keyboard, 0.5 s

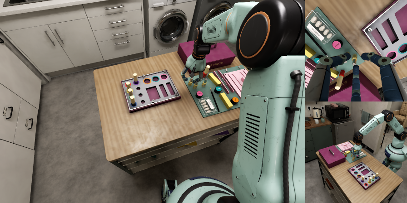R 203 585 501, 0 100 -1, -62 1 78, 32, tips 0 -24 147, 21 12 146, -21 12 147. Base. Head 7 59. Camera 701, 0 85 52, 100 0 0

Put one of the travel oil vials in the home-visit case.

> d43 f11 w14 x1
